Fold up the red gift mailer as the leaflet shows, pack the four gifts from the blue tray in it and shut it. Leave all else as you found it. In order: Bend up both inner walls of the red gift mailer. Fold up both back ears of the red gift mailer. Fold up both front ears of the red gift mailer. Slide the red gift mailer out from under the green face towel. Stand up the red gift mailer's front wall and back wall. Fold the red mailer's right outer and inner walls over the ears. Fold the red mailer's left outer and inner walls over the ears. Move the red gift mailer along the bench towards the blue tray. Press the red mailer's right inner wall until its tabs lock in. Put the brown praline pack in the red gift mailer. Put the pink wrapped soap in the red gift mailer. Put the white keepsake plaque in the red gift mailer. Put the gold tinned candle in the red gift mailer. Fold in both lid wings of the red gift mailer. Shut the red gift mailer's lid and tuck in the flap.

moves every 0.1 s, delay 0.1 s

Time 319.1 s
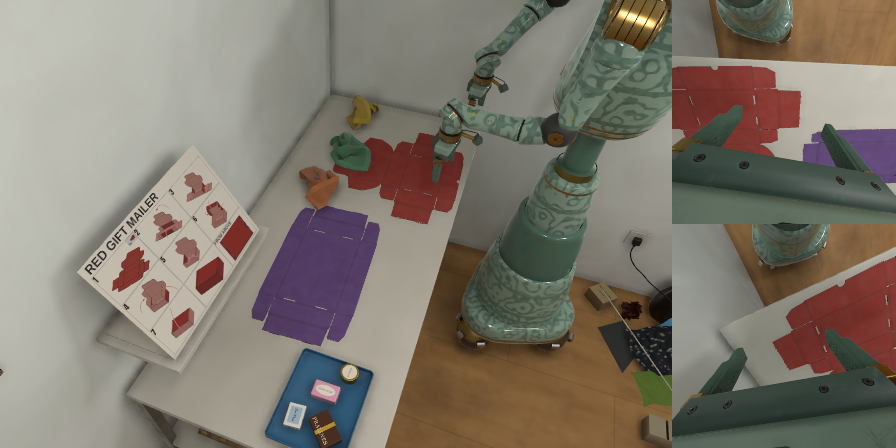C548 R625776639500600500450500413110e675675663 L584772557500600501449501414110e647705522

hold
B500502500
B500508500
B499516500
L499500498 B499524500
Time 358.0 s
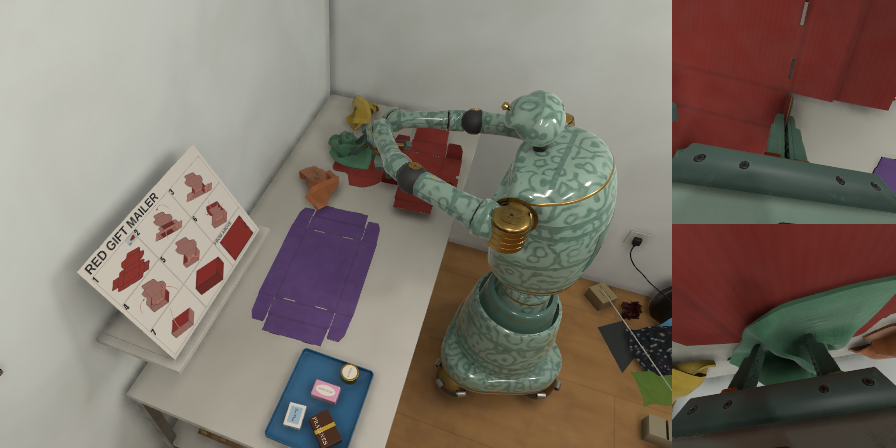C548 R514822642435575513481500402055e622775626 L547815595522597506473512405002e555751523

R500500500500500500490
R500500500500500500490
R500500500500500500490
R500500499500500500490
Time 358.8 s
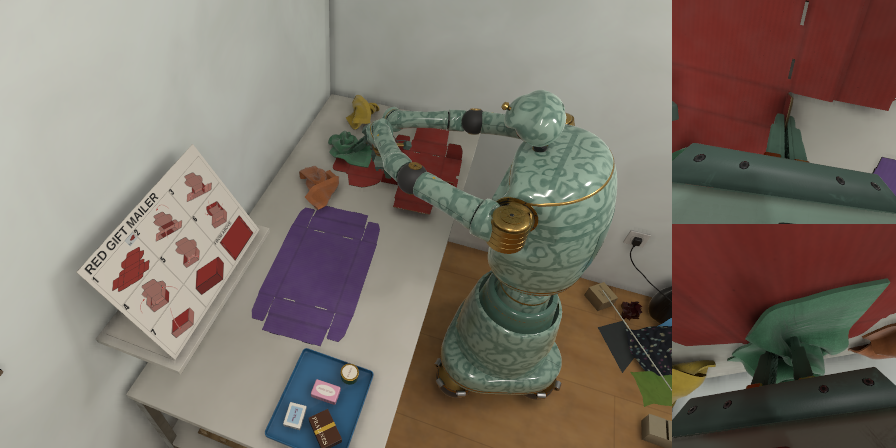C548 R515822642435575513481500402017e622775626 L547815595522597506473512405002e555751523

R500500500500500500492
R500501500500500500495
R500500500500500500495
R500499500
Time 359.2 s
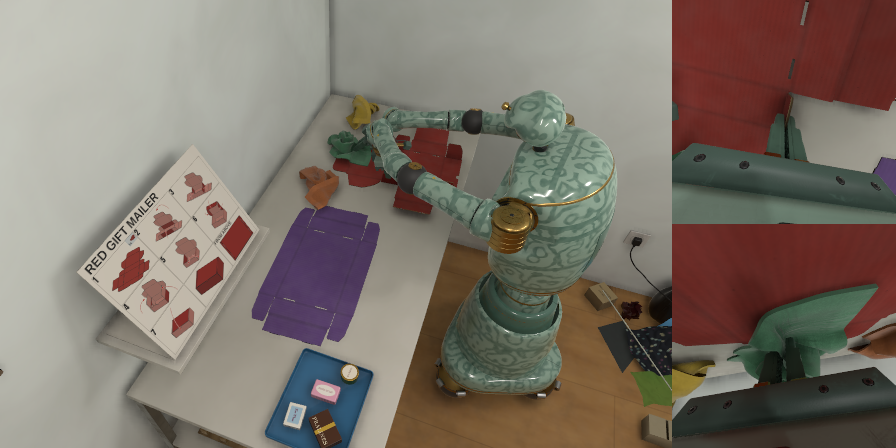C548 R514822642434574513481500402007e622775626 L547815595522597506473512405002e555751523

R500492500
R500485500
R500486500
hold
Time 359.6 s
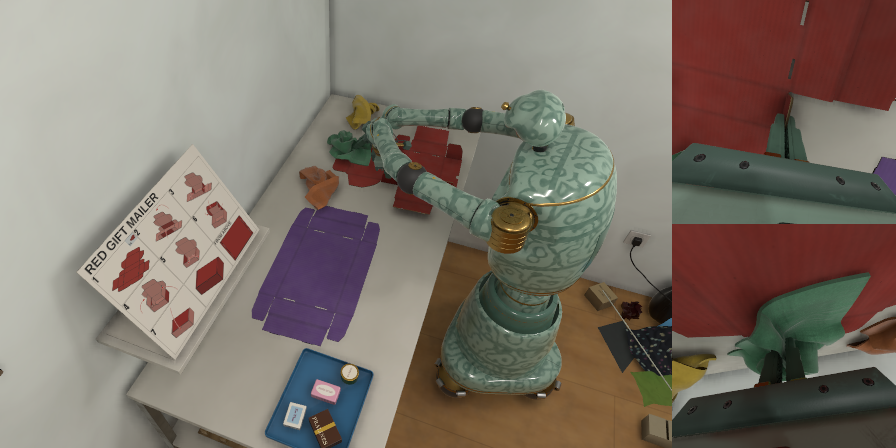C548 R514818642434574513481500402006e622774626 L547815595522597506473512405002e555751523

hold
hold
R500498499 L510499496498500501500
L520500493495500502500
R500498498 L525500490494500502500
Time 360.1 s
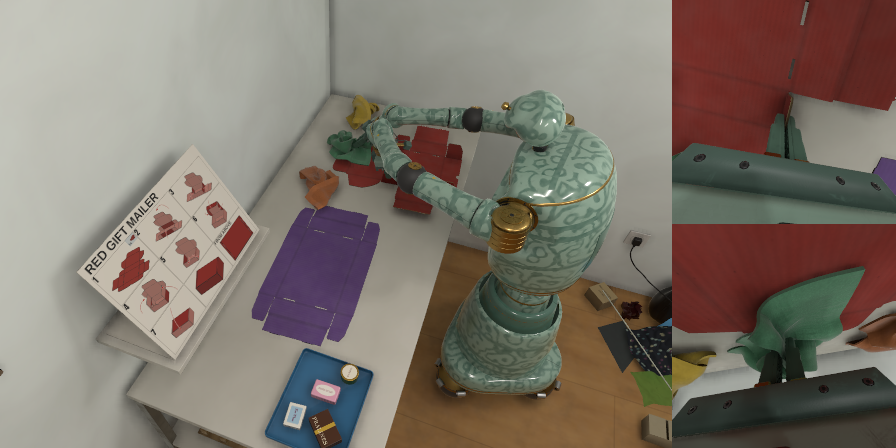C548 R514818642435575513481500402006e622774627 L548815595521598505473511404002e554751522

R500498498e499496501 L525500490494500501500
Re499496502 L524500488495500501500
R500498499 L523500486496501501500
L523500483497501500500
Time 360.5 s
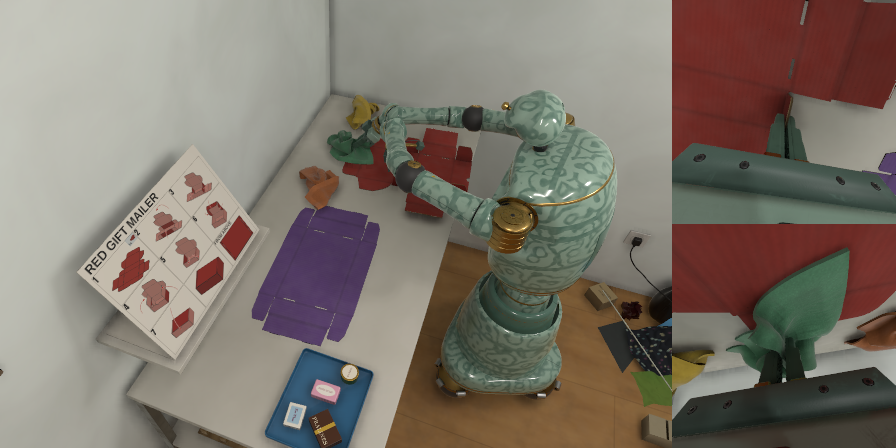C548 R514817641434574513481500402006e622772627 L558815591519598498473503404002e553748521

R500499498 L522500481
R500499498 L522500478
R500499497 L521500477
R500500498 L516499476500500500500
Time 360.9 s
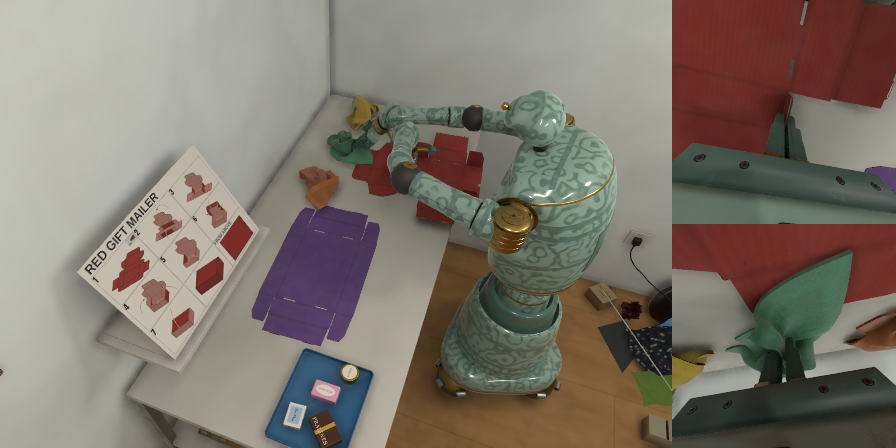C548 R514817641435575513481500402006e622773627 L567815583518598495473501404002e549745516

L509499476500500501500
R500500499 L500499474
R500500499 L494499473500501502500
R500501499 L490499472500501503500
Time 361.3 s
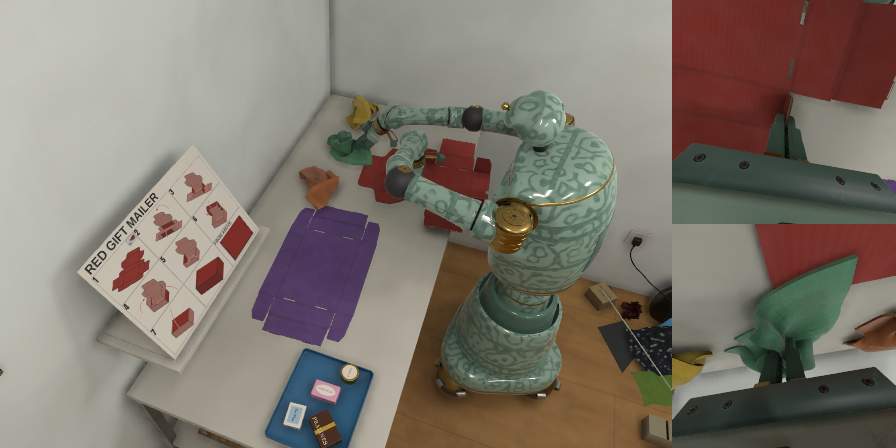C548 R514817640435575513481500402006e622773627 L571815573517598496473501404002e544742508

R500502499 L488499473500500503500
R500503499 L487499473500500503500
R501504499 L486499472500500503500
R501505500 L486499472501500503500
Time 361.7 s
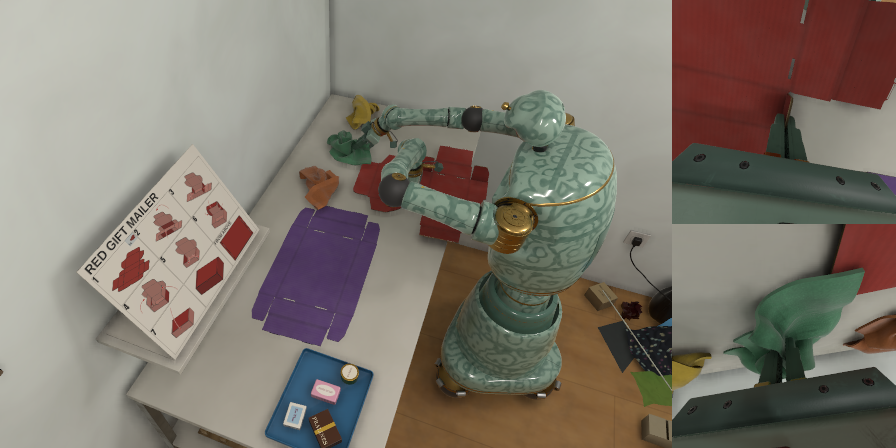C548 R514818640435575512481500402006e622773626 L567814562514599497473500404002e539740497

R501505500500500500511 L486498473501500504500
R500504500 L486498475501501505500
R500502500500500500531 L485498476501501506500
L485498477501500508500
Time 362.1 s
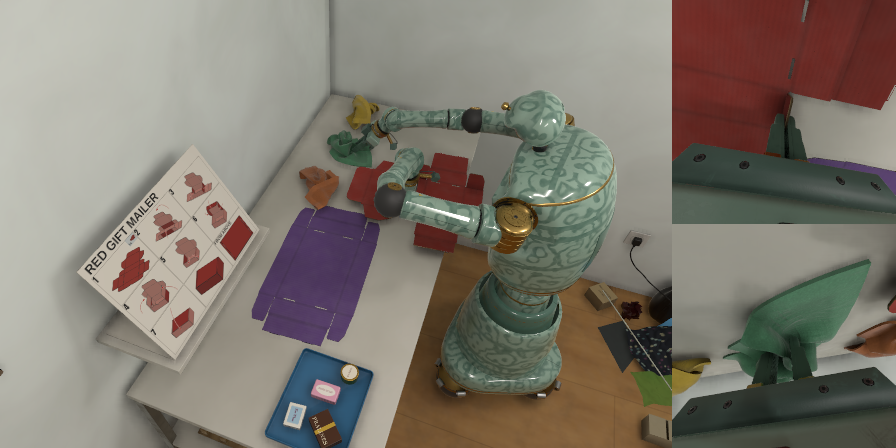C548 R514821640435575512481500402017e622774626 L561814551509600498473501404002e536738485

R501499499500500500513 L484497478502500509500
R501493500 L483497478502500509500
R501487500 L482497476502500509500
R502478499 L480497475502500510500
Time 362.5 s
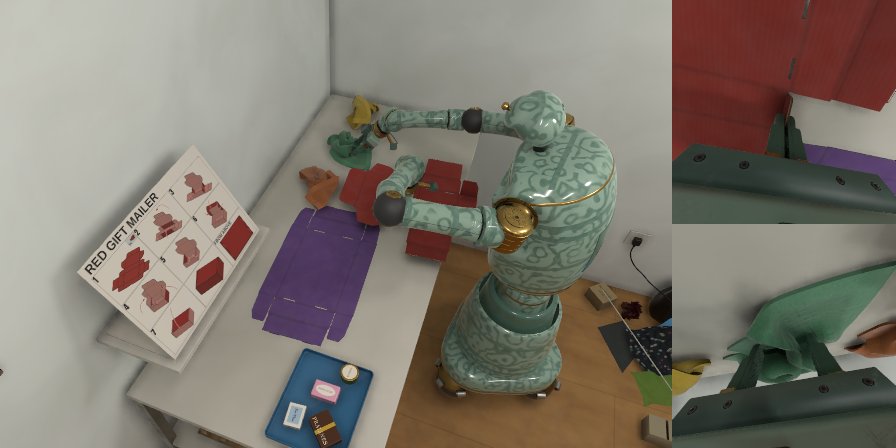C548 R514820640435575512481500402060e622774626 L554813541499600501473501404002e535735475

R504471498 L480498475502501509500
R508464496 L479498476502500508500
R514461493500500499495 L479499478502500508500
R526467486500500497500 L482499482501500507500
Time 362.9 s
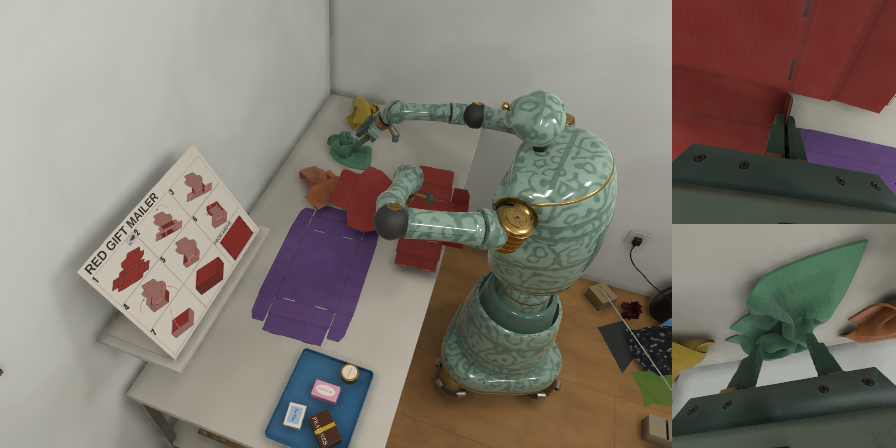C548 R516809639435575513481500402060e624770630 L546812531488599504473501404002e535734462

R537476479500500494493 L486499486
R545485474500501492500e525490520 L490499489500500503500
R548488471500501491494 L491499491501500503500
R550490470499501490500 L491500492501500503500
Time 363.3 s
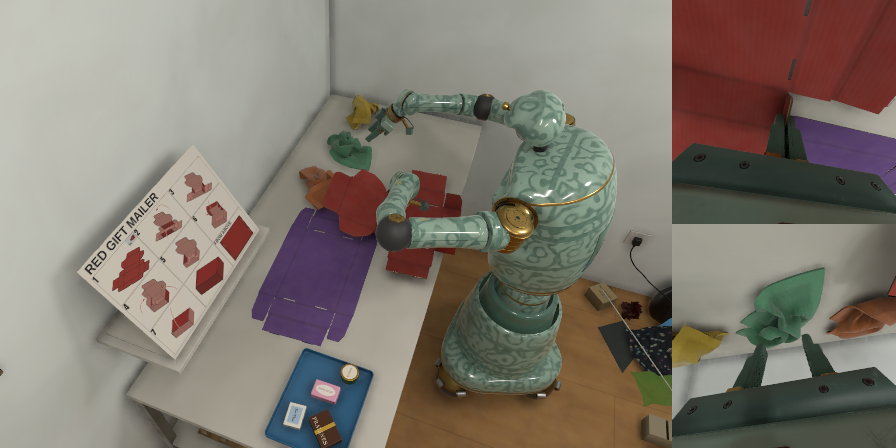C548 R530798632440579514480502402049e633766638 L540812525482598505473500404002e536735454

R550491470499501490496 L491500493500500503500
R549494468499502492500 L492500494500501503500
R547499465498504493497 L494499495
R544504462497507494500
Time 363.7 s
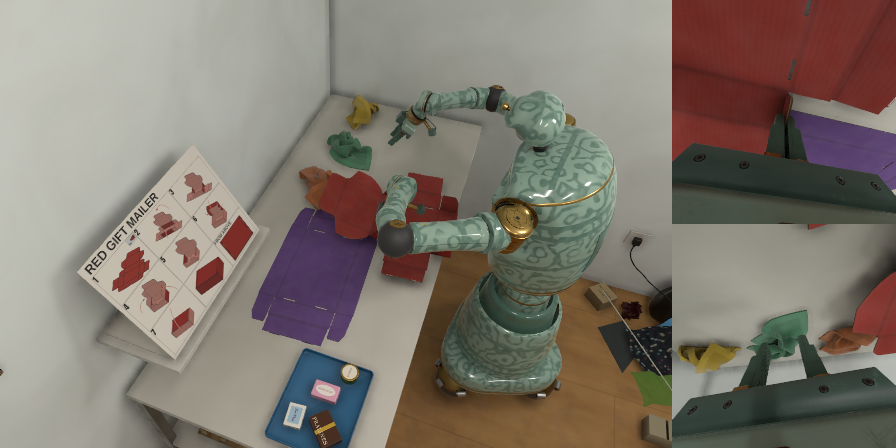C548 R550795620449585515478504402039e642762644 L537812522480598506473500404002e537736450

R542508461497509495497
R540510459497509496500
R540511458497510496500
R541511458497510496500
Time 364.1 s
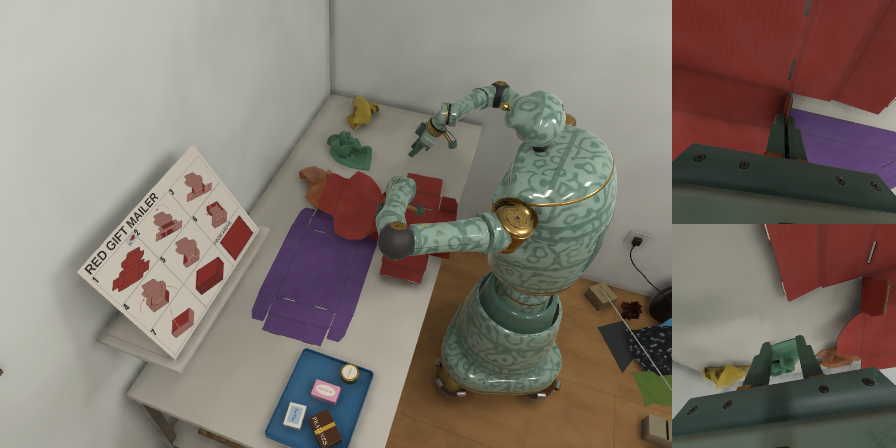C548 R570797603457588518466502406033e643758645 L536812521480598506473500404002e537736449

R541511458497510496495
R541511457497511497500
R538510460497510497500
R525506475498506497500 L499500499
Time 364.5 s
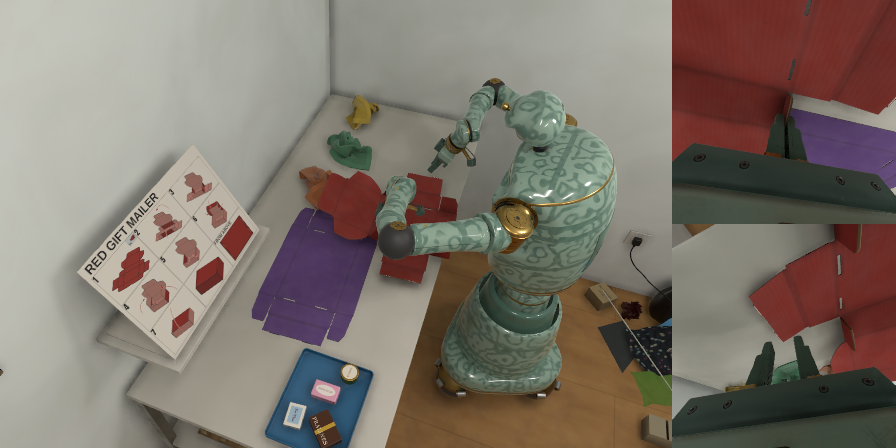C548 R585801588462590520454500411028e637755643 L536812521480598506473500404002e537736449

R510503490
L500500500
hold
hold
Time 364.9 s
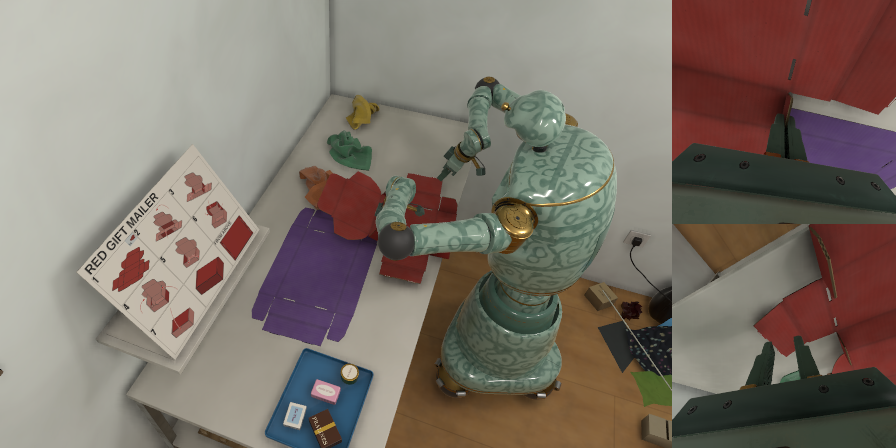C548 R592803582465592521449500414028e632752640 L536812521480598506473500404002e537736449

L499500502 B499500502
L497500505 B497500504
L496499508501501502500 B495499507
L495499512501502502500 B494498510
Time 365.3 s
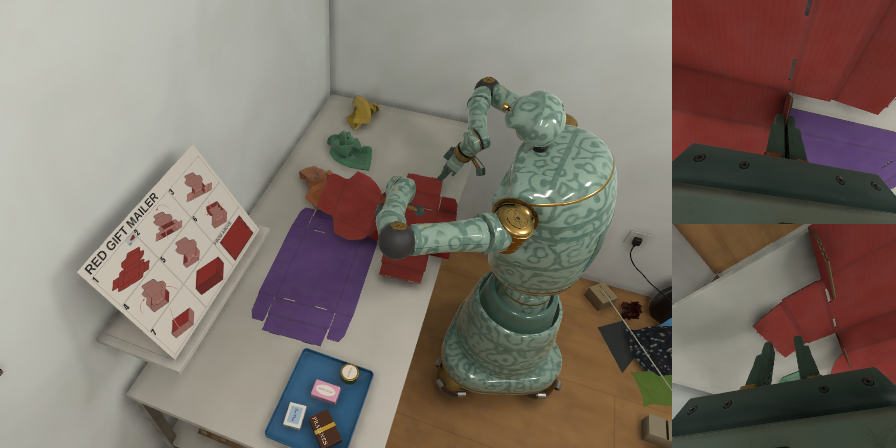C548 R592803581466592520450500414028e631752639 L536812521480598506473500404002e538736449

L494500515500503501500 B492498514
L492500518500504501500 B490498516
L491500519501504501500 B489497518
L490499522501504502500 B488497520
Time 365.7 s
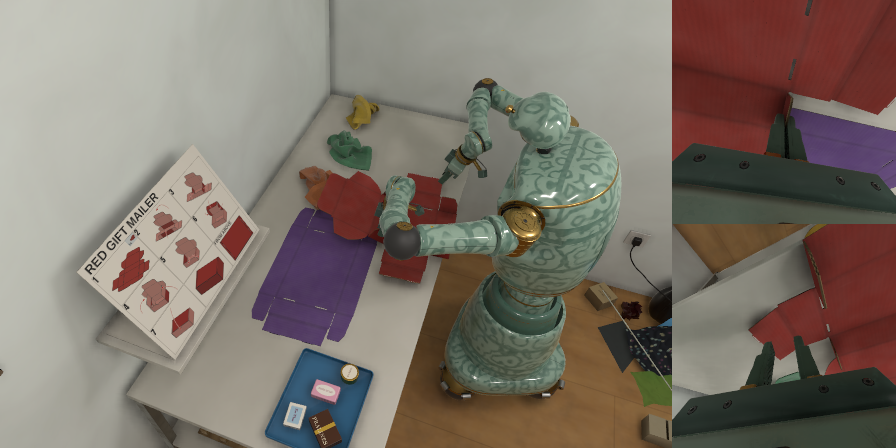C548 R592803577465592519453500412028e630752637 L536812521480598506473500404002e542736449

L489500524500504501500 B486496522
L489500525500504501500 B486496523
L489499525501505502500 B486496524
L489499526501505502500 B485497524
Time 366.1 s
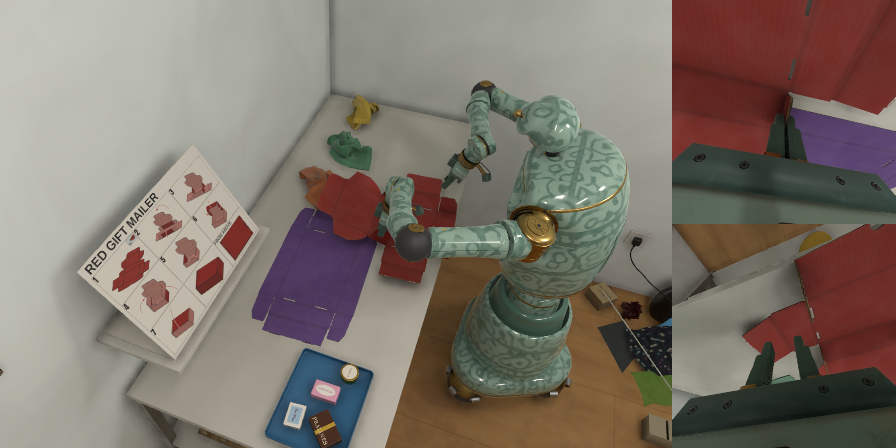C548 R594803571464592517458500409028e627752633 L536812521480598505473500404002e549737449

L488500526501505501500 B485496523
L489500525501505501500 B486496523
L490499525501505502500 B486496522
L490499522500504502500 B487497520
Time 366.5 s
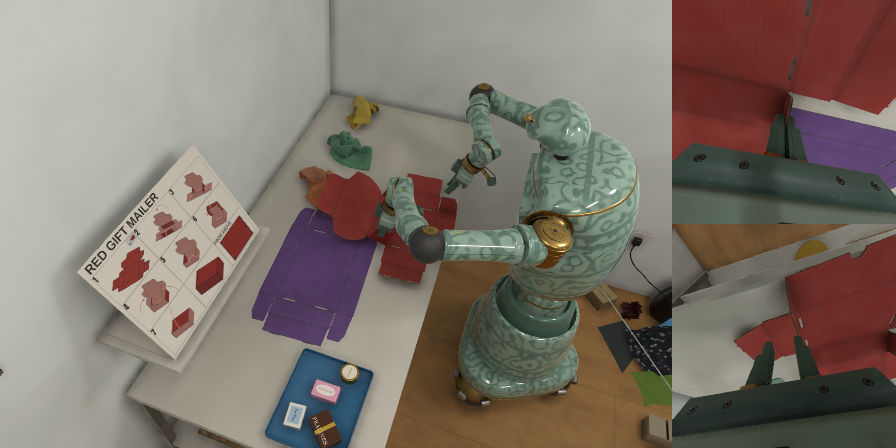C548 R596803565463592514465500406028e625752629 L536812521480598506472500404002e557739449

L491499520500503501500 B488497519
L492500518501503501500 B490498517
L494500515501503501500 B491498514
L495500511 B493498511
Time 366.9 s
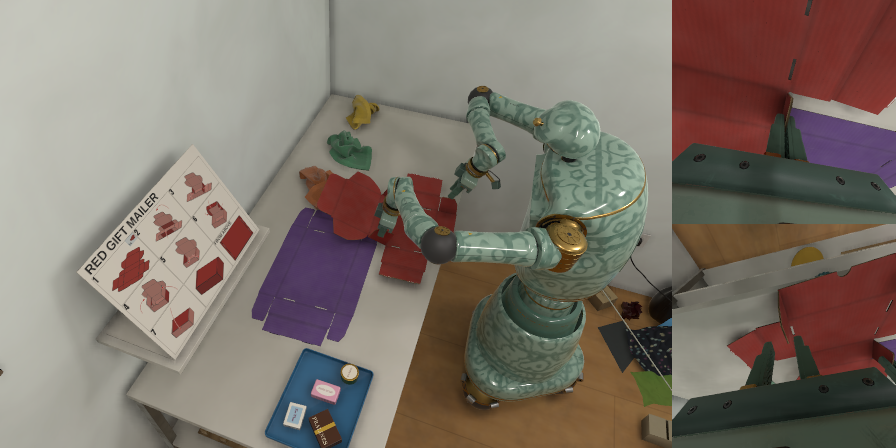C548 R598803559462592512470500405028e623752625 L536812521480598506473500404002e565740450

L496500509500502501500 B495499508
B497499505
L498500502
hold
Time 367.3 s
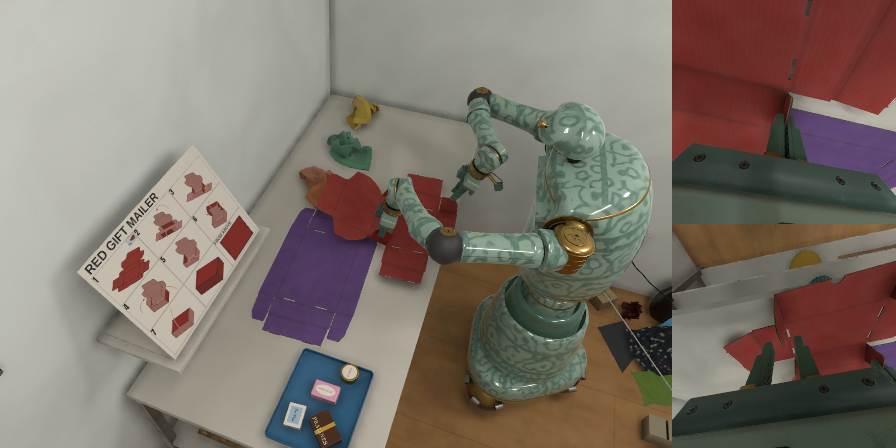C548 R599803557462592511472500404028e623752623 L536812521480598506473500404002e568741450

hold
hold
R501510501 L500499500500500500500
R502520503500499501500
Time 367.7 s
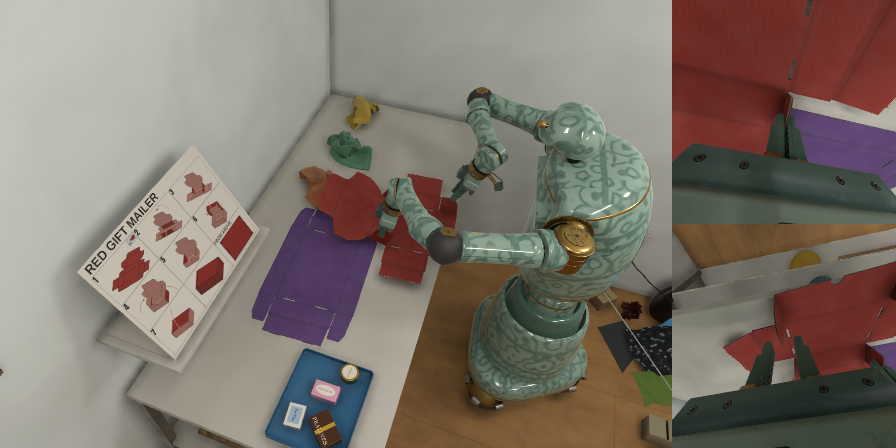C548 R599803557462592511473500404028e623752623 L536812521480598506473500404002e568741450

R503525505
R503523504
R502517502
R501509501
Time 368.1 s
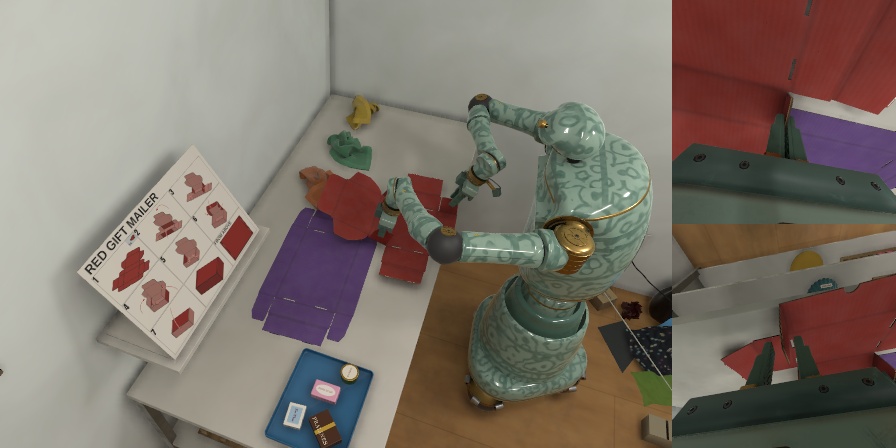C548 R599812558461591511473500404028e626760625 L536812521481598506473500404002e568741451

hold
hold
hold
R500500500500500500472
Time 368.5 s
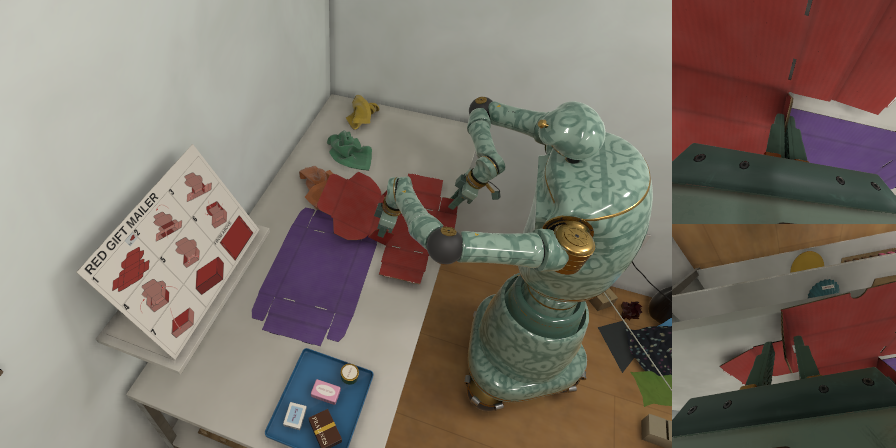C548 R599815559461591511473500404028e626762625 L536812521481598506473500404002e568741451

hold
hold
L499499498
R500499501500500496500
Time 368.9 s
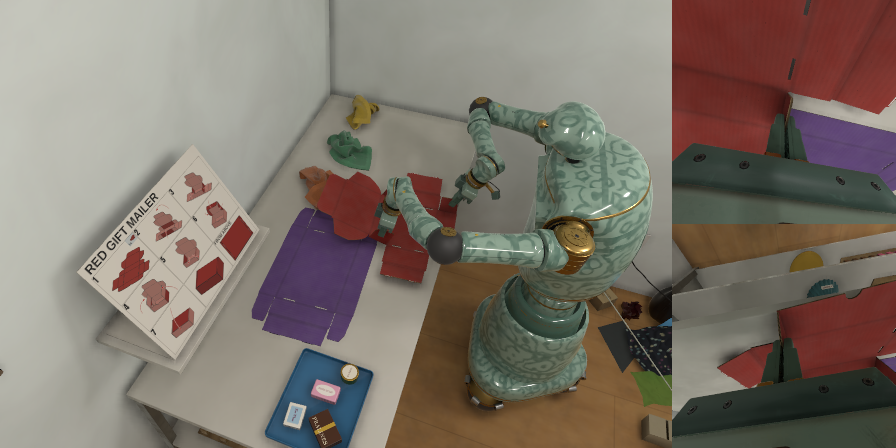C548 R599815559461591510474499403002e627763625 L536812521481598506473501404002e568741451

R498497502498500489500
R495496503496501484500
R494495503495501482500
R494496503495501482500 L500499499500501503500
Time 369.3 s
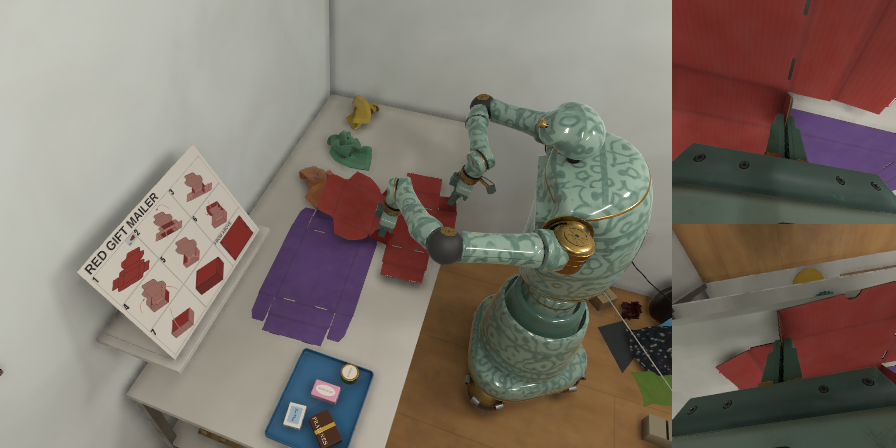C548 R597813559475597506475500403002e627761626 L536811521481598506473501404002e568741450

R494496503495501482500 L501499499500501505500
R493496502495501482500e495497496 L503498498501500508500
R493497502496501482500e493499494 L504497497502500512500
R493498502496501483500 L506497497503501515500
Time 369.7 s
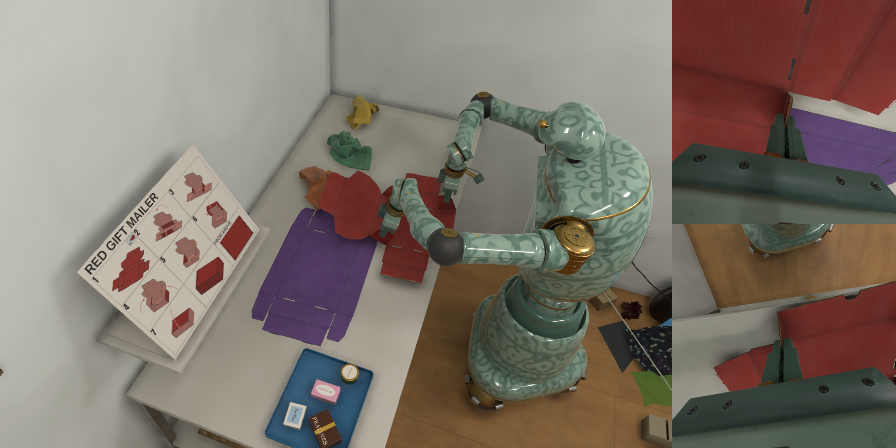C548 R594812560501600499475499403002e626758626 L537811521473596508474500403002e568741449

R493498502496501484500 L508497496504501517500
R493498503496501485500 L509497497504501517500
R492499503496501485500 L510498497504501517500
R492500503496501485500 L510499497504502517500
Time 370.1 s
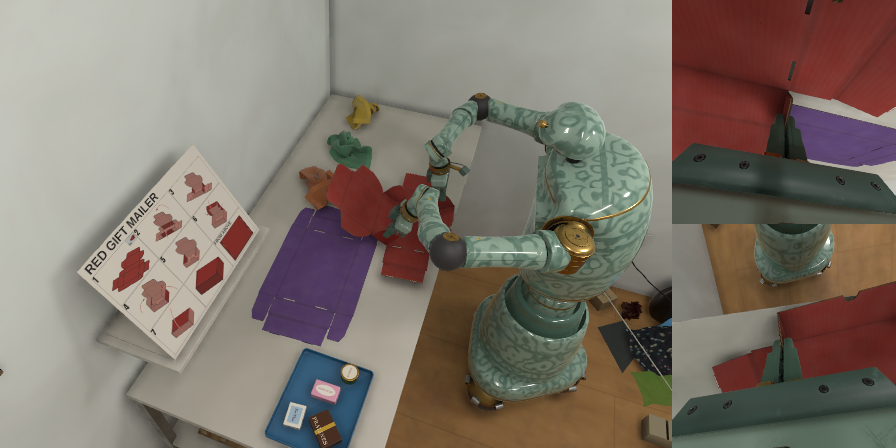C548 R591811561524597493475499403002e623757623 L540810520451586513474500403002e569739444

R492501502497501485500 L510500497505502517500
R492501502497501486500 L510501497504501517500
R492502502497501486500 L511501497504501517500
R493502502497501489500 L509500499503502514500
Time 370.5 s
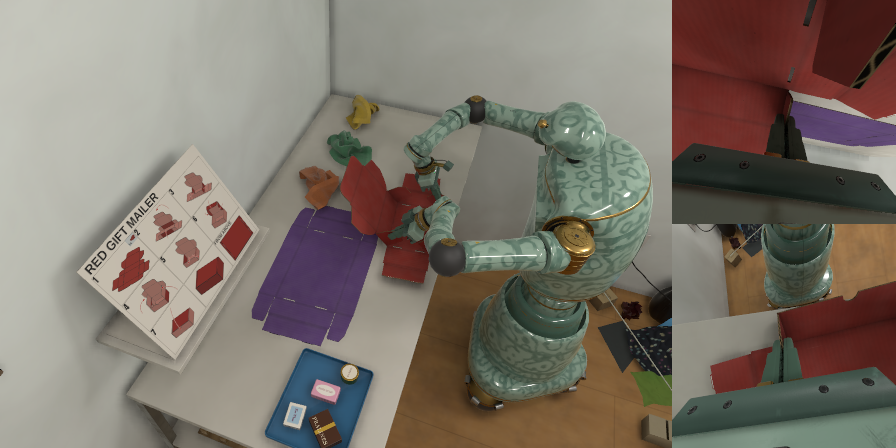C548 R588810562546588487475499403002e618756617 L543811519431570518474500403002e569743443

hold
L503500500500501501500
hold
hold
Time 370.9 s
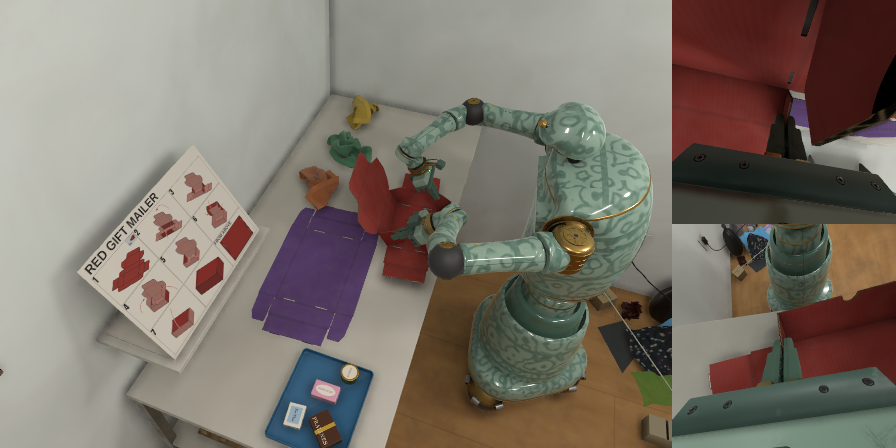C548 R587811562553583485475499403002e615756613 L545810518424562520474500403002e569747443

R502502500503501507500 L498500502497501493500e500489501
R505501499505501513500 L494500503495501486500
R507501499506501516500 L493499503495501483500
R508500498505501515500 L493499503495501484500
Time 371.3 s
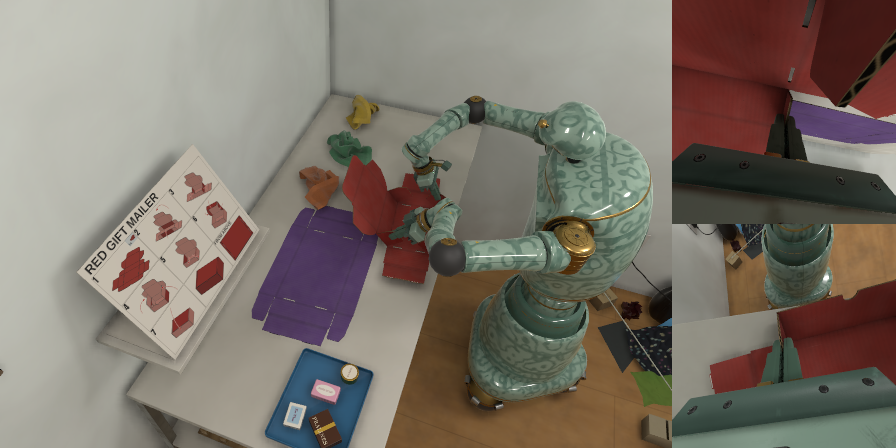C548 R588811562543590488475499403002e617756616 L543811519433572518473500404002e569743443

R508500498505501514500e511503513 L493499503495501484500
R507500498505501514500 L493500503495500484500
R507501498505501514500 L493500502495500484500
R507501498505501514500 L493501502495500484500
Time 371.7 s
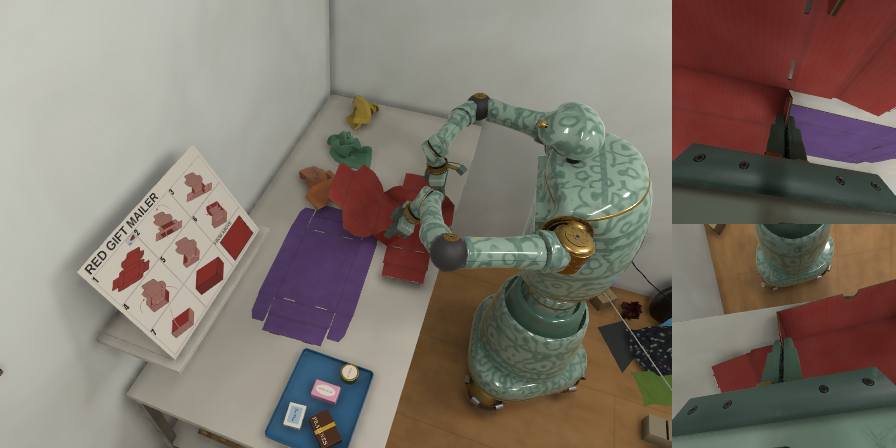C548 R592811561520598494474499403002e623757623 L539811520455589512473500404002e569739444

R508501498505501514500 L493501502495501485500
R507500499504501513528 L493501502495501486528
R504500499503500508500 L496500501497500491500
R502500500501500503500
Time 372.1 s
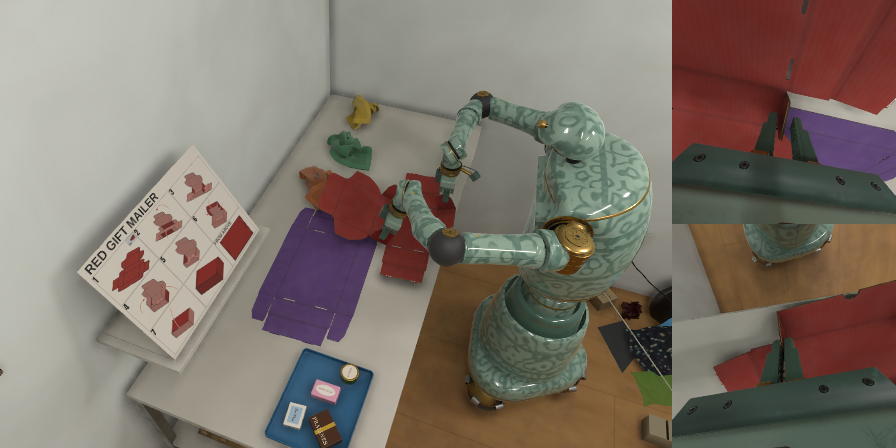C548 R594811560502600499474499403020e625757625 L537811521473596508472500404030e569739448

hold
R504498499500500499500 L500499500500500500500
R518492495499500495500 L501502501498500493500
R532486490498500493500 L503505502495499485500
